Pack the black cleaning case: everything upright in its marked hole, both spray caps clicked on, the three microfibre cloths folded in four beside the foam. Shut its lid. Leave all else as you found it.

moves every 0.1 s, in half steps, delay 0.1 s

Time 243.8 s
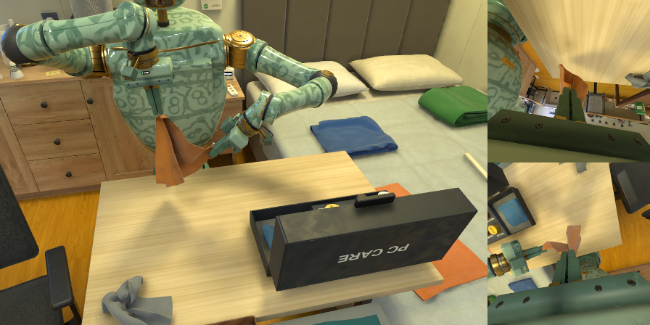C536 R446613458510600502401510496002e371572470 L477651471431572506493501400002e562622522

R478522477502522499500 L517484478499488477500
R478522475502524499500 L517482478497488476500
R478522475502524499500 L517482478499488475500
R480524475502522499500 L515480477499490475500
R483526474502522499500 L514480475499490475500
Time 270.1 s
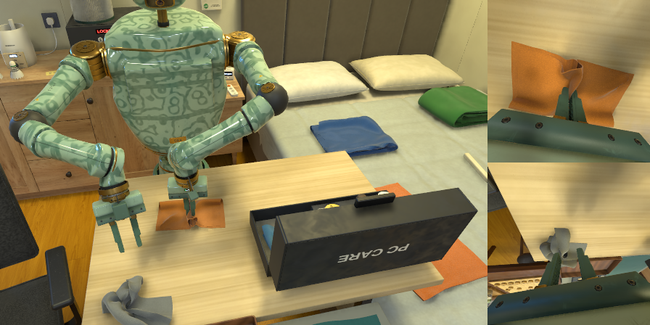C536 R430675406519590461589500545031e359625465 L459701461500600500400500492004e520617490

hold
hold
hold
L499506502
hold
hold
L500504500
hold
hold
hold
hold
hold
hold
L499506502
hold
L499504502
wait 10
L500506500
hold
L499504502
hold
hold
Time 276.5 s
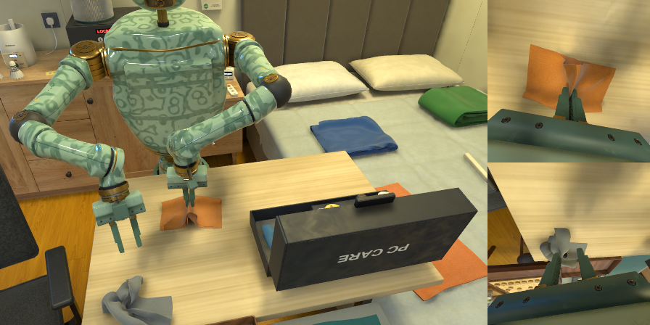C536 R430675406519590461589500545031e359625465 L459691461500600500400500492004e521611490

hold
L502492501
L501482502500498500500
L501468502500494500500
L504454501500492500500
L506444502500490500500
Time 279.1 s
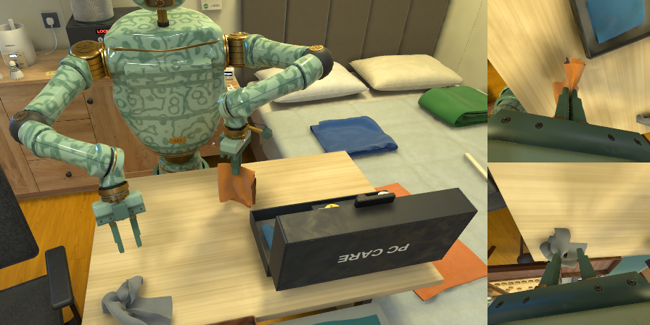C536 R430675406519590461589500545031e359625465 L496666468500600500464500407004e552598510

L555508506500466500500
L556508507500468500500
L559508505501468498500
L559508505501466498500
L556508507500466500500
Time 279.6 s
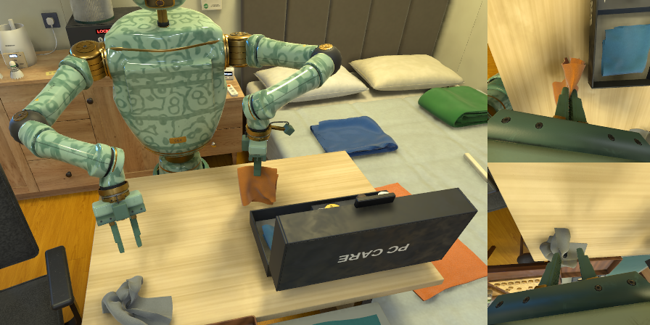C536 R430675406519590461589500545031e359625465 L513669470500600500499500400004e562601521

L550508507500470500500
L543506505500476500500
L530504503500482500500
L518502501500490500500
L508500500501496498500
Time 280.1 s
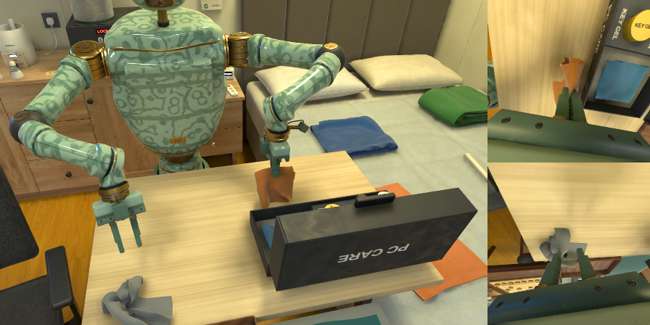C536 R430675406519590461589500545031e359625465 L523670471500600500519500402004e566603528

hold
hold
hold
L499498502
hold
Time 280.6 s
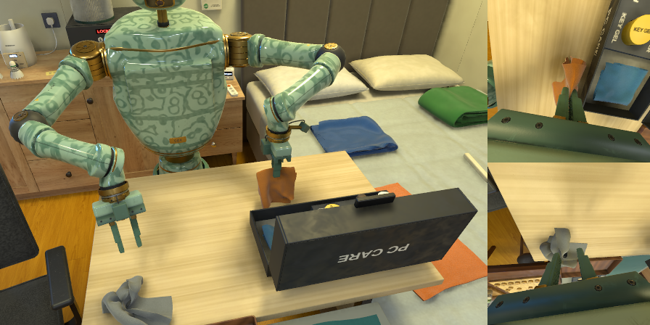C536 R430675406519590461589500545031e359625465 L523670471500600501520500402004e566603528

L500500500
L502500494
L502502486
L503506478
L505508470498500501500
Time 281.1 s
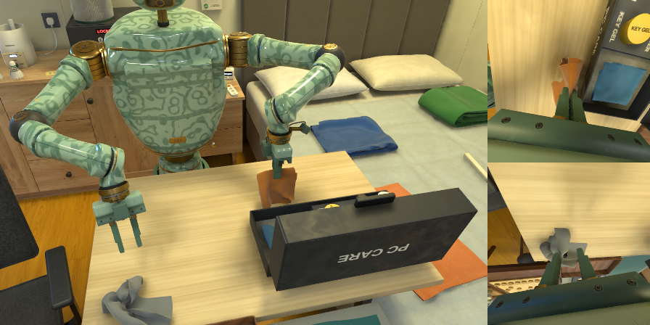C536 R430675406519590461589500545031e359625465 L524671469500600501520501402004e566603527

L507506464
L508506461498498499500
L508508461496500499500
L508508461494500498500
L508506461494500498500
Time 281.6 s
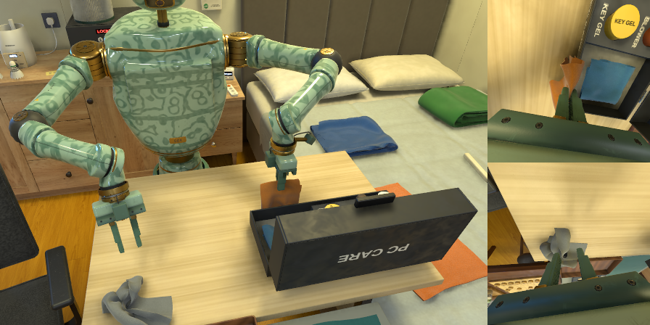C536 R430676406519590461589500545031e359625465 L526674458500600498520498402004e562604521

L508506459
L506508458496500499500
L506510460494500498500
L508510461494500498500
L508510461494500500500
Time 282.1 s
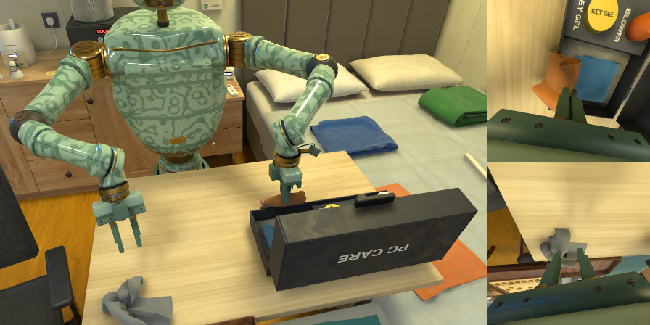C536 R430676406519590461589500545031e359625465 L528676447502600495520495402004e558606515

L508512461494500500500
L507512462494500498500
L507514462494500498500
L507518464
L507520464496500499500
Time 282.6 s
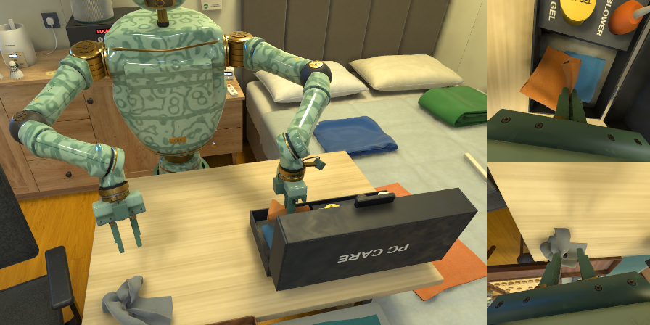C536 R430675406519590461589500545031e359625465 L531681435502600490520490402004e551610508

L506522466494500498500
L505524468
L505526470496500499500
L505528470496500499500
L506526475
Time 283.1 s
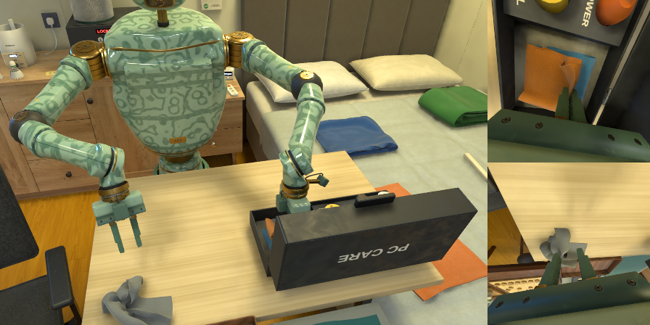C536 R430675406519590461589500545031e359625465 L532688427503599488520487403004e546614503

L504524478
L503518484
L501512490
L502506494498500499500
hold
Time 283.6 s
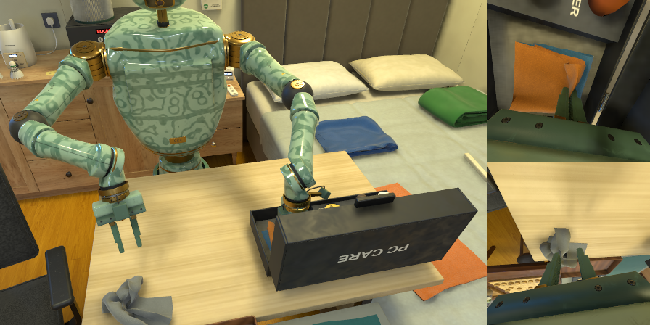C536 R430676406519590461589500545031e359625465 L533693422503599487520487403004e539619499

hold
hold
hold
L500502500500500500512
L501504498
L499504498
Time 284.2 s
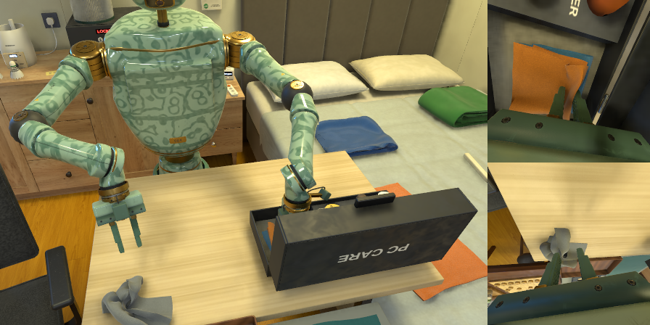C536 R430675406519590461589500545031e359625465 L534694421503599487520486403016e538620499

L499502498
hold
hold
hold
L502498501
L501498496
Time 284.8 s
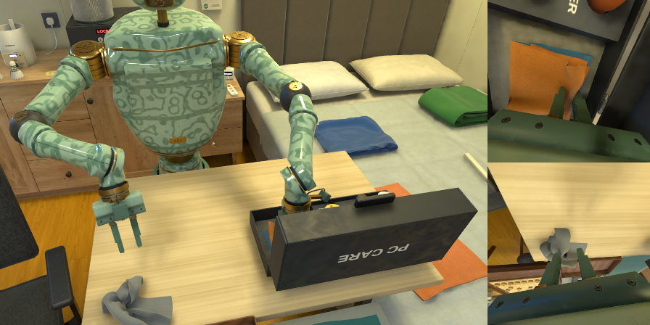C536 R430676406519590461589500545031e359625465 L534694421503599487520486403016e537620498

L500500494498500499500
L500500492
L503500489496500499500
L502500486
L503500484
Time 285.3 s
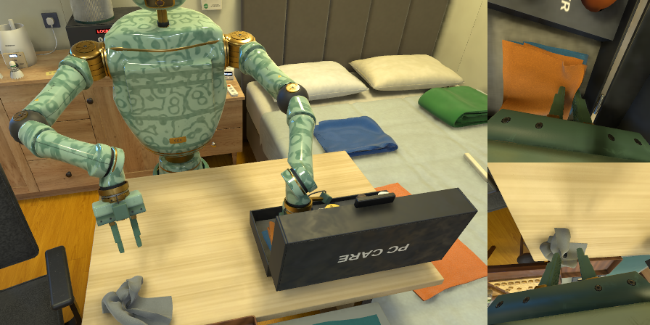C536 R430676406519590461589500545031e359625465 L534695418504599485520485403016e535621497

L502498486496500501500
L503488490
L503478497
L500470500
L499466502
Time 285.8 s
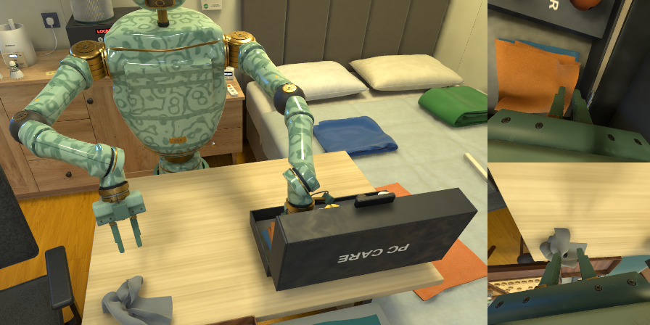C536 R431675406519590461589500545031e359625465 L535692416503598483520483403016e532621495

L498466508
L496466513502502499506
L491464524504506499500
L486462533504510499504
L485464542506512500500
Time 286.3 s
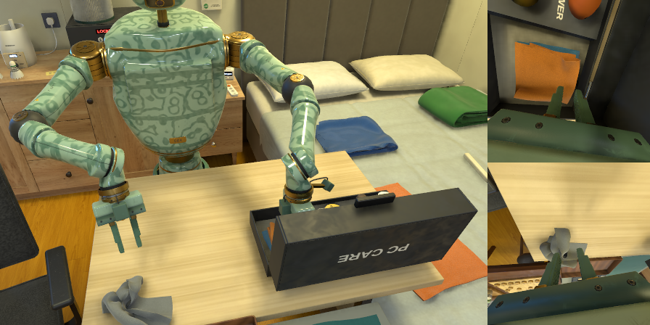C536 R430676406519590461589500545031e359625465 L533681420504599485515484402026e541613499

L485466543506512500503
L486468538506510500500
L488472532506508500500
L491480524504506501500
L493486515502504501500
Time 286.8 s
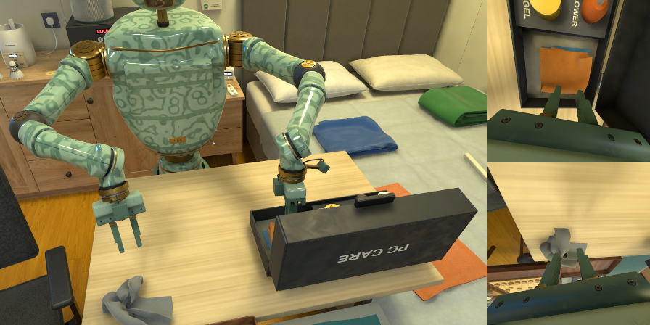C536 R430676406519590461589500545031e359625465 L530674429503599489507489401029e547607504

L498494508
hold
hold
R502500499498498499500 L494496506501500502500
R508502494 L488494513502500507500
R514504488498498499500 L480492523500500513500
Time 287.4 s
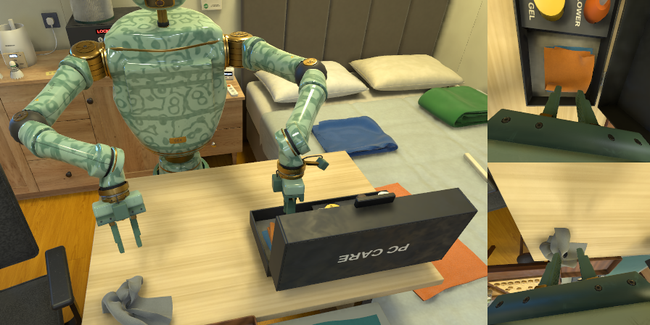C536 R431676405520590461589500545031e359626465 L529673431502599490506490401029e548606505

R522504484497496497500 L473490534501500517500
R527506479497496497500 L464486541504500520500
R529508473494496498500 L458482548503500524500
R531510474494494498500 L458484550503500526500
R531510474495494496500 L460486550505500526500
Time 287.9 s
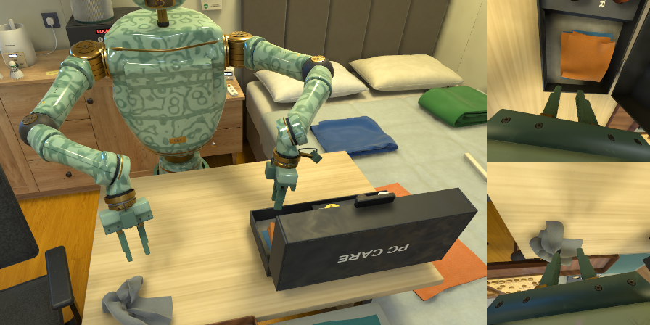C536 R437678400522589459588500548031e366627464 L520670440485599491508493401029e555606511

R529510473495496496500 L459486552505500526500
R527514475494496498500 L461488553503500526500
R523518478494494498500 L463490554502500528500
R519522479 L463494554502500528500
R515526477496496499500 L462494555500502527500
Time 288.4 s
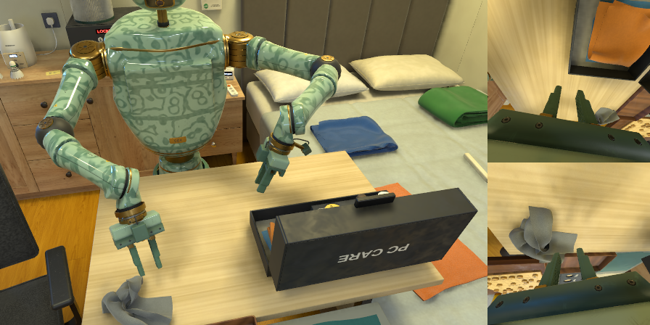C536 R445682393527586457585500553031e376630464 L509666454462592493509497400029e563610522

R513528479496496499500 L464494556500500527500
R510532480497496497500 L464494556500500529500
R508534481 L465494554500500529500
R507530483498498499500 L468496549501500525500
R507526485498496499500 L475496542502500521500
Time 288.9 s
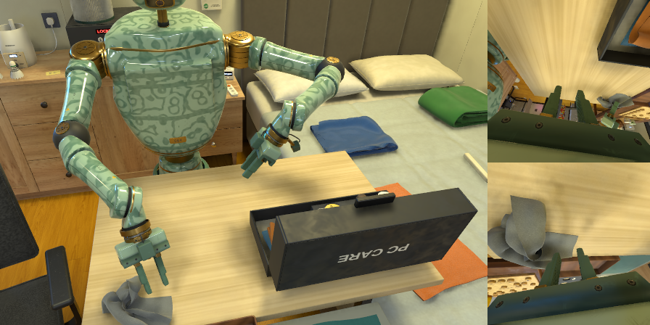C536 R448691387530585456583500555031e385633465 L499665468439579492510498401029e569616535

R503518490 L482496530502502515500
R502510494 L488496519501502511500
R501504496498500499500 L493498508
hold
hold
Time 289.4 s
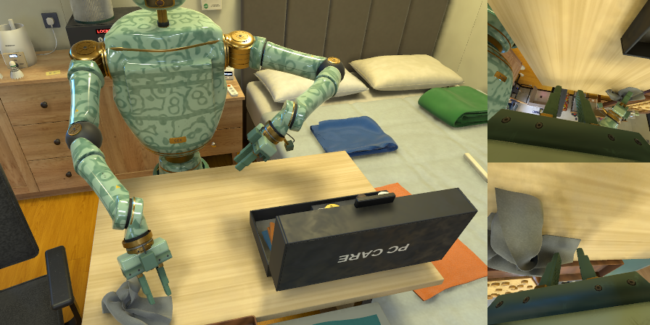C536 R450695384531584456582500557031e392634466 L494664475430571493510500400029e571619540

hold
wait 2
R498502499
R498504499
R500504500
R499506498
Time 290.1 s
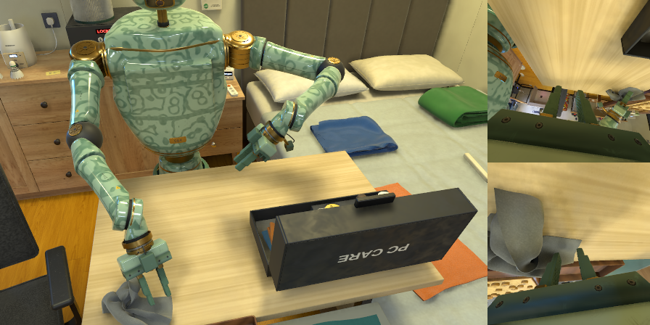C536 R449696384531584456582500557031e392635467 L494664475430571493510500400029e571619540

R499506498
R501506498
R500508500
R500508500
R498506499
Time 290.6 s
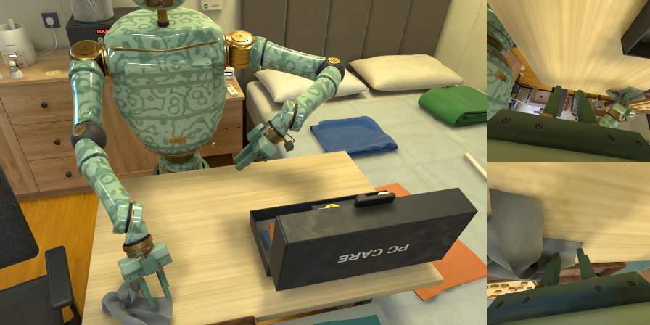C536 R449698383531584456582500557031e395635467 L494664475430571493510500400029e571619540

R500506500
R500508500
R501508502
R499498502
hold
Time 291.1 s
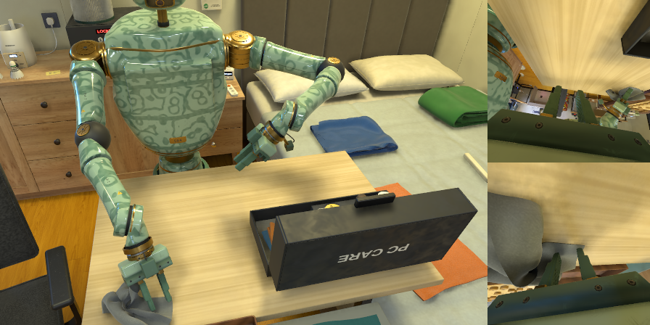C536 R449700383531584455582500557031e397635468 L494664475430571493510500400029e571619540

R498500499
hold
hold
hold
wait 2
R500502500
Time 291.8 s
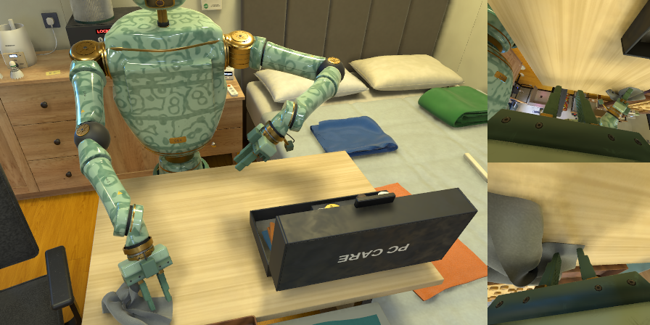C536 R449700383531584455582500557031e397635468 L494664475430571493510500400029e571619540

hold
R500502500500500500493
R501504498
hold
hold
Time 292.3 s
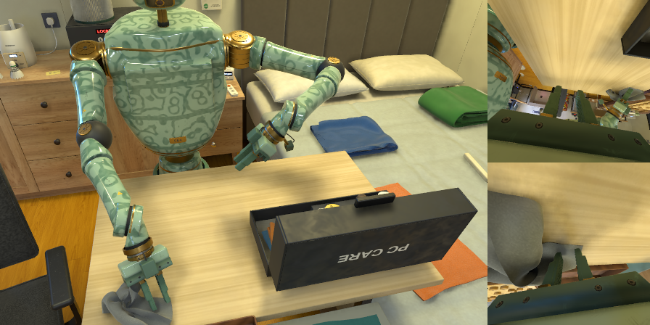C536 R449700383531584455582500557024e398635468 L494664475430571493510500400029e571619540

R499504502500500500494
hold
R499504502500500500492
R500506500
R500506500500500500495
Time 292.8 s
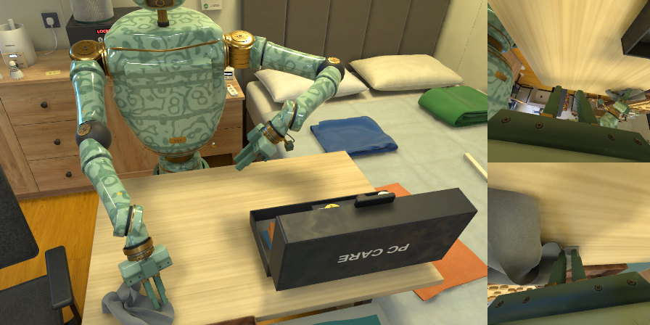C536 R449700383531584455582500557010e398635468 L494664475430571493510500400029e571619540

R499506502502500501495
hold
hold
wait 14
R499506502
hold
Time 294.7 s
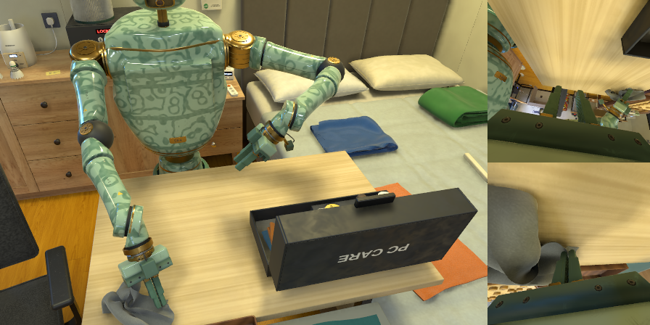C536 R450700382531584455582500557002e399635468 L494664475430571493510500400029e571619540

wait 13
R499504502
hold
R499506502
hold
hold
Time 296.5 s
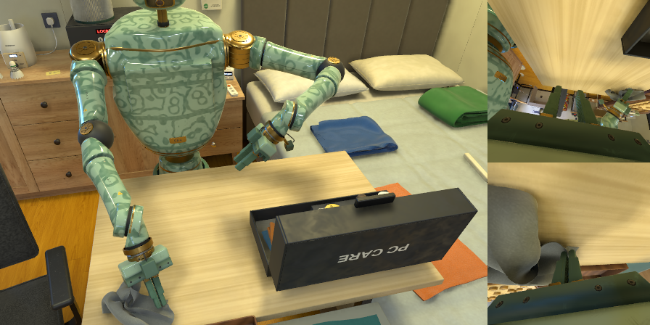C536 R450700382531584455582500557002e399634468 L494664475430571493510500400029e571619540

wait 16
R498500501
R498494501
R498480499
R499466498498500501500
R495458496
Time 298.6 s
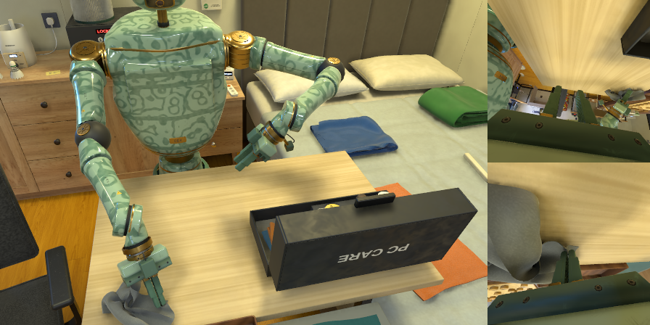C536 R449698382531584456582500557002e397634467 L494664475430571493510500400029e571619540

R495456496
R494454494499500498500
R494452492
R495454490498502499500
R495454490496502499500
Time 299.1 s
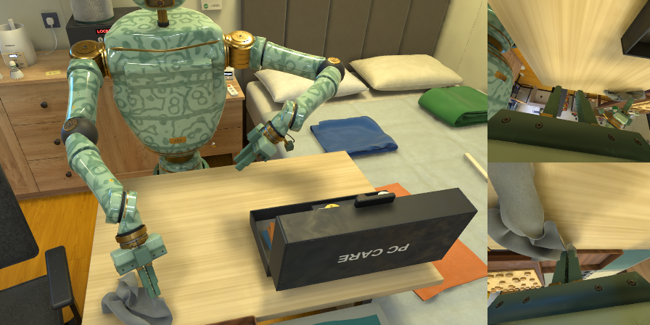C536 R448686381531583454582500557002e390630465 L494664475430571493510500400029e571619540

R496458493
R495464494499500498500
R497476497
R497484497
hold
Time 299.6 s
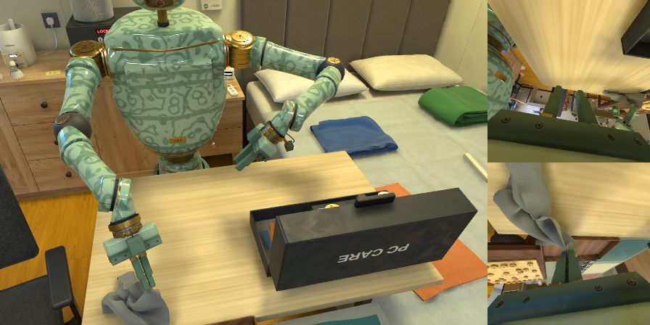C536 R447676378532582453583500556002e387626463 L494664475430571493510500400029e571619540

R500496500
hold
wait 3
R500496500
R498490499
R498488499500502500500
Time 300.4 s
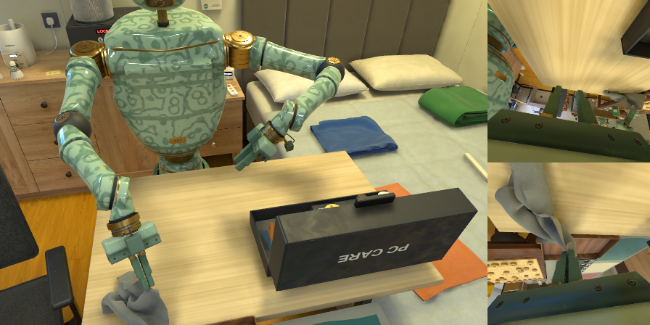C536 R447675378532582453583500556002e388625463 L494664475430571493510500400029e571619540

R498488501
R498488501
R498486499
R498486499
R498488499
